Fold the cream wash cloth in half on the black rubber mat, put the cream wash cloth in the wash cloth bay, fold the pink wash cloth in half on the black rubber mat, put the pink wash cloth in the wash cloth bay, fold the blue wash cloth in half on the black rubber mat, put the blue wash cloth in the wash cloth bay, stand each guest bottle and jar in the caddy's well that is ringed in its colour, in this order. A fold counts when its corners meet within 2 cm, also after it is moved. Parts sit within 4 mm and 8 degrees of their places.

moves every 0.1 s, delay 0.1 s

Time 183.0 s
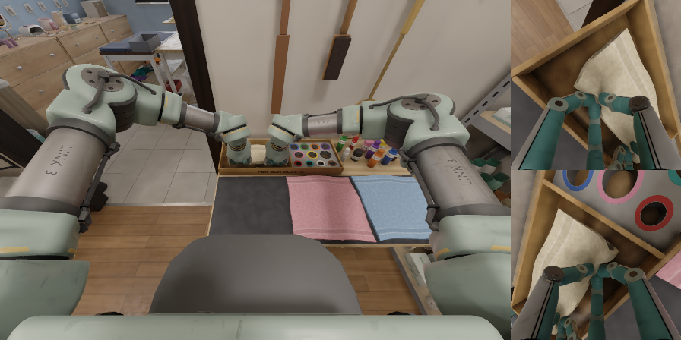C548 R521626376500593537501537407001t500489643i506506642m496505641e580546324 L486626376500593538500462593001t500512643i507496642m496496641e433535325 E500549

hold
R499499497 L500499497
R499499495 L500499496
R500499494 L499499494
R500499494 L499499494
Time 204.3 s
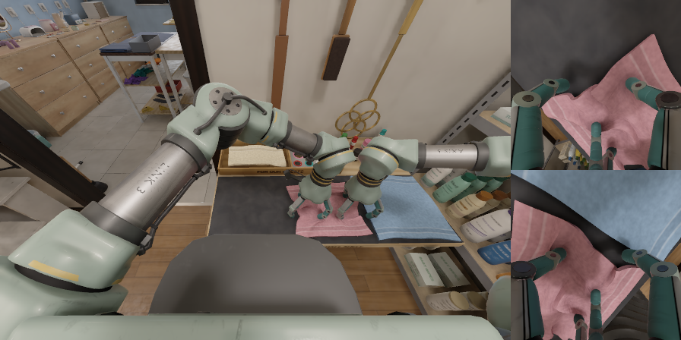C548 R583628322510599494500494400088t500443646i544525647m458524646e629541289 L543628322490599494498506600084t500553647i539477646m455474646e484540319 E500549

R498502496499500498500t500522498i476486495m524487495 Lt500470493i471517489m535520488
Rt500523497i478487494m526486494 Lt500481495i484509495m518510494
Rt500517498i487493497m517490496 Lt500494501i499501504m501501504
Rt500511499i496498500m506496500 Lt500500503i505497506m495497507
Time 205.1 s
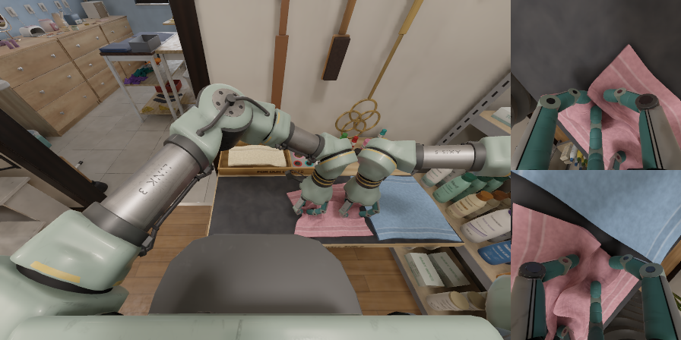C548 R582628321512599494500494400061t500460646i535520647m470517645e629541289 L542628321488599493499507600021t500521644i515492643m485492643e485540318 E500549

Rt500482501m482511501 Lt500501502i501499502m499499502
Rt500484500m483510501 Lm498499501
R499499500500500500500m484509501 L499499500m499499501
Rm485508500 Lt500501500i499500500
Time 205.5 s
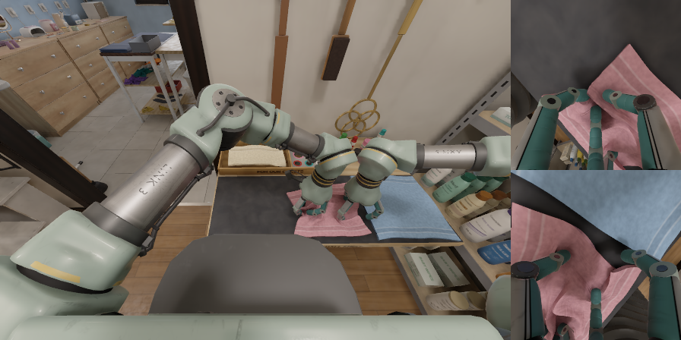C548 R582628321512599494499494400083t500448647i543525647m460524646e629541289 L542628322488599493499507600022t500520645i517491646m485491645e485540319 E500549

hold
Rt500494500m487507500
Rt500495500 Lt500501501
Rt500496500m489505500
Rt500497500m490505500 Lt500502501
Rt500492500i505503500m486507499 L499499499i501500501m499500501
R498498499m485507499 L499498499t500503501i502499501m497499501
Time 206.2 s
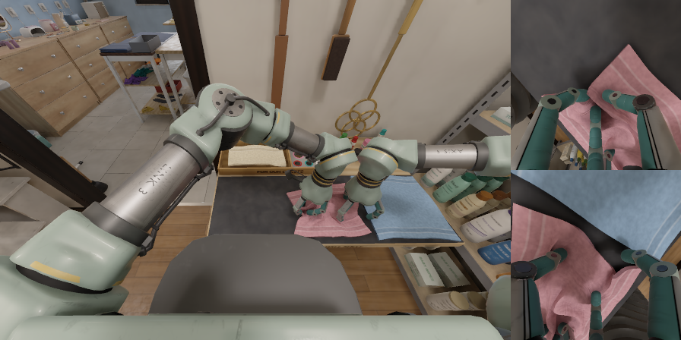C548 R582628321512599493500493400089t500445647i543525647m455527646e629541289 L542628322488599493499507600022t500520645i517491646m485490645e485540318 E500549

R498496499m484508499 L498497499t500507501i506496501m493497501
R498494500 L498496499t500508501i507496500m492496501
R499493500t500494499 L497495499t500507501m493496501
R499492500t500502500i496498500m501499500 L497494499t500506500i505497500m494496500
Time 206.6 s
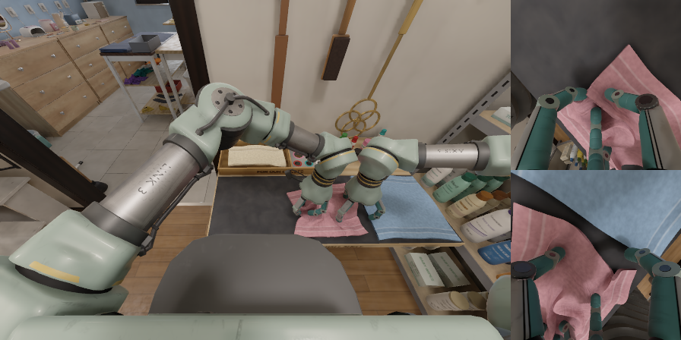C549 R580628321512599493501493400103t500440647i548528647m445532647e627542290 L540629322488599493498507600035t500526646i522487646m479488646e483541318 E500549

R499491500t500514499i486492498m519490500 L497493499t500505500i505497500m494497500
R500490501500500501500t500525498i474485495m533481497 L496493499500500499500t500505500i505497500m495497500
R500489503499500502500t500529496i469482491m537479493 L495492499500500498500t500505500i505497500m495497500
R502489505497500503500t500492500i512507501m493504500 L493492499499500496500t500505500i505497500m495497500
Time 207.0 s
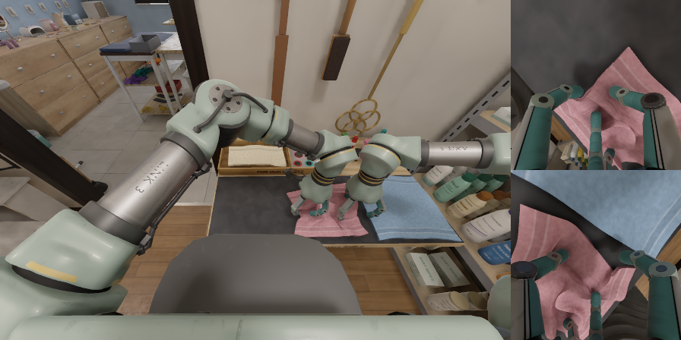C548 R582625321511599493500493400064t500457646i531518644m464520646e629539288 L541626321489599493499507600048t500533647i528484646m472484647e483538319 E500549

R502489507496500504500 L493492499499500496500t500505500i505497500m495497500
R502490509496500504500t500480502m477513503 L492492499499500495500t500505500i505497500m495497500
R503491510496500504500 L492492500498500496500t500505500i505497500m495497500
R503492511496500504500 L492491500498500496500t500505500i505497500m495497500
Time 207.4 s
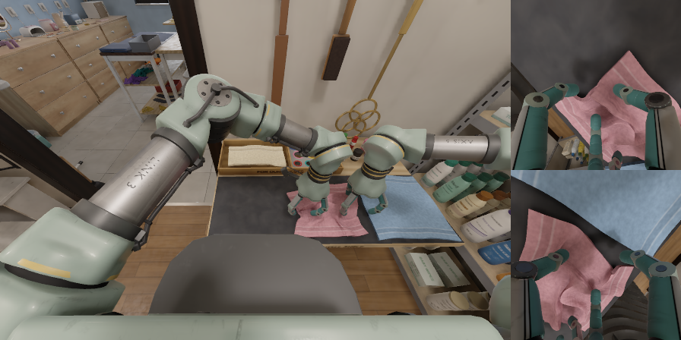C548 R583622323507599489500489401091t500445646i546526647m453527647e629538287 L539624321493599492500508600061t500539647i533481647m467481647e478537321 E500549

R503493511496500503500i502501500 L493491501496499496500t500505500i505497500m495497500
R504494512496500503500 L493491501495499496500t500505500i505497500m495497500
R504495512496500503500 L494491502494500497500t500506500i505497500m495497500
R505496513496500503500 L494492502494500497500t500505500m496498500
